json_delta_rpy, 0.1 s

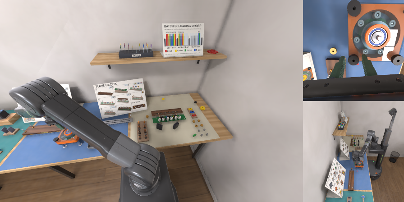R 433 552 110, 0 0 -100, -100 -10 0, 39. Base. Head -9 41. Camera -86 -9 723, 74 -11 -66, -15 -99 0

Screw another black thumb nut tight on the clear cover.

{"arm": {"rotation": {"roll": 0.0, "pitch": 0.0, "yaw": 6.9}}}
